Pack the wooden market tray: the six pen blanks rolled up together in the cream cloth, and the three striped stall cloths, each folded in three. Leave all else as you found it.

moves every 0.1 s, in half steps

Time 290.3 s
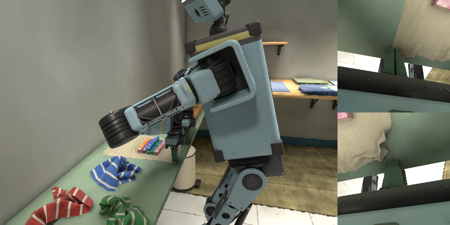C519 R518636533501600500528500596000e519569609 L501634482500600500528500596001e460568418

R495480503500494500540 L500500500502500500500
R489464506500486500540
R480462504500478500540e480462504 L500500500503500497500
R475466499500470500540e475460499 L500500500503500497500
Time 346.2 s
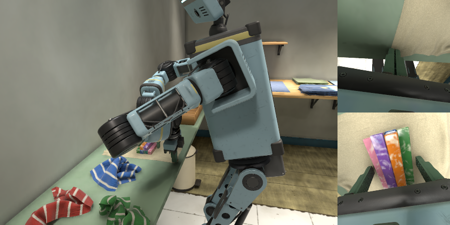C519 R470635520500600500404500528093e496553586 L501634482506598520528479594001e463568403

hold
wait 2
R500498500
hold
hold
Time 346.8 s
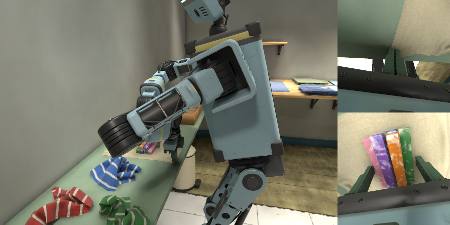C519 R470635520500600500404500528093e496553586 L501634482506598520528479594001e463568403

hold
hold
R500478500
R502454500500502500500 L500500500498500500500
R507444503500506500500 L500500500496500501500
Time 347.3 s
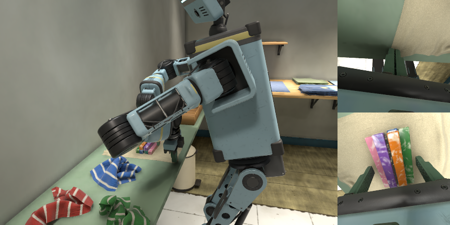C519 R470630520500600500404500529093e496550587 L501634482506598520528479594001e463568403

R513446505500512500500e501466514 L500500500496500501500
R522464508500522500500e503474516 L500500500496500501500
R530486508500530500500 L500500500496500501500
R535498511500534500500 L500500500496500501500
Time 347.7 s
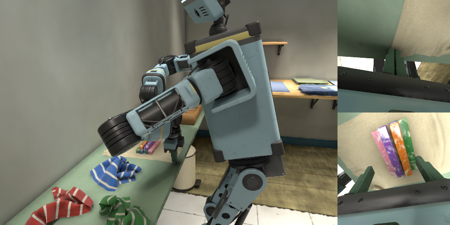C519 R474622521500600500410500544093e497545591 L501634482505598517528482594001e463568405

R535496511500534500500 L500500500497500503500
R537496511500534498500 L500500500497500503500
R537498509500534498500 L500500500496500501500
R535498511500534500500 L498500500494500501500
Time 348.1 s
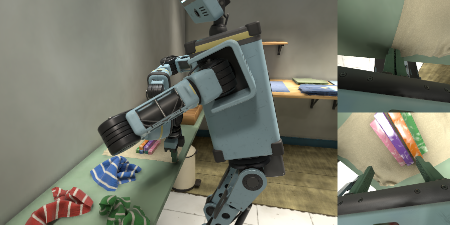C519 R483621523500600500425500566093e500547595 L501634482504599514528485595001e462568408

R535496511500534500500 L500500500
R535496511500532500500 L500500500496500501500
R535498511500532498500e511502514 L500500498496500501500
R535498511500534498500 L500500500496500501500
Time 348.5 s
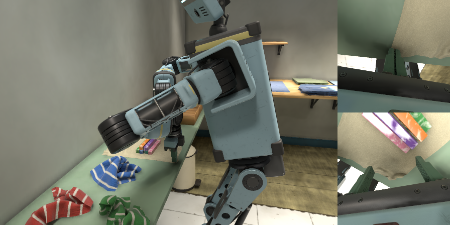C519 R490621525500600500444500583093e502548599 L501634482503599511528489595001e461568410

R535498509500534500500 L500500500496500501500
R532502507500534500500 L500500500496500501500
R528506504500534500500 L500500500496500501500
R525508503500534498500 L500500500496500501500
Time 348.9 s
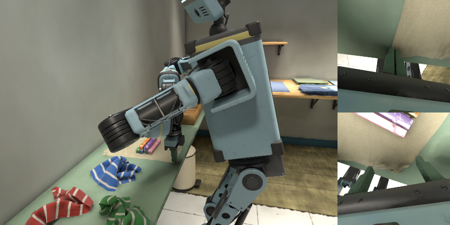C519 R497621527499600500468500595093e505551602 L501634482502600508528492596001e461568412

R525510503500534498500 L500500500496500501500
R525510503500534500500 L500500500496500501500
R528512504500534500500 L500500500494500501500
R526512505500534500500e507516505
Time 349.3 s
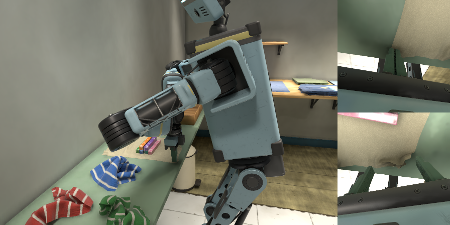C519 R503623528500600500494500600093e507555604 L501634482502600504528495596001e460569414

R525510503500534500500e507514503 L500500500497500503500
R525510501500534500500 L500500500497500503500
R525510501500532500500 L500500500496500501500
R521508504500526498500
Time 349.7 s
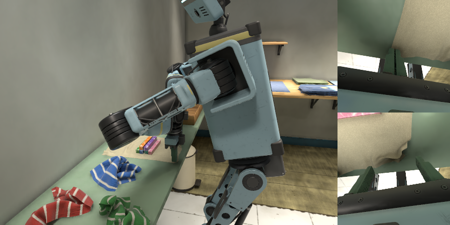C519 R509626528500600500520500598093e509560604 L501634482500600502528498596001e460569416

R513504501500518500500 L500500500498500500500
R504502501500508500500
R502502500
R500500500500500500500
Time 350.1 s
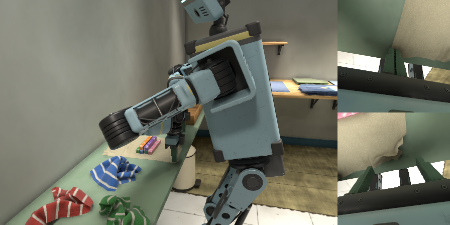C519 R511626528500600500528500596093e511561605 L501634482500600501528499596001e460569417

R500500500
R500502500500500500496
R500506500
R502510500
R502516500500500500496
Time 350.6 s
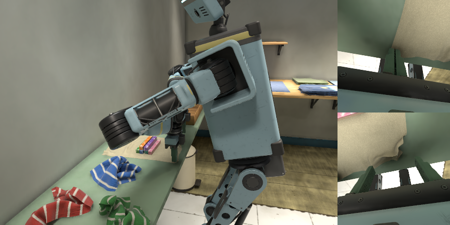C519 R511627528500600500528500596089e511562605 L501634482500600501528499596001e460569417

R500520500
R500520500500500500496
R500520500
R500522500500500500496
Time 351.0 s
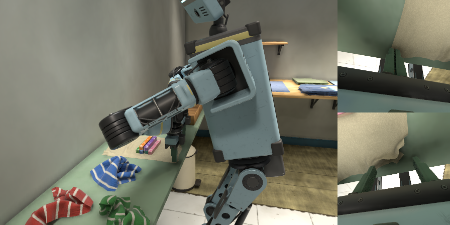C519 R511632528500600500528500596081e512565604 L501634482500600501528499596001e460569417

R500520500
R500516500500500500496
R500510500
R500506498500500500496
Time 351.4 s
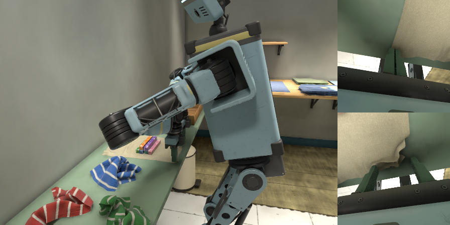C519 R511635529500600500528500596073e513567604 L501634482500600501528499596001e460569417

hold
R500500500500500500496
hold
R500500500500500500496
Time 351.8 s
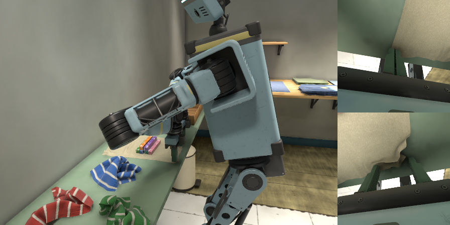C519 R511636528500600500528500596065e513567604 L501634482500600501528499596001e460569417

R500500500
R500500500500500500496
hold
R500502500500500500496
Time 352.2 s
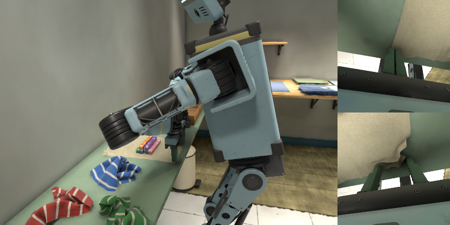C519 R511636528500600500528500596057e513567604 L501634482500600501528499596001e460569417

R500504500
R500506500500500500496
R500504500
R500504500500500500496
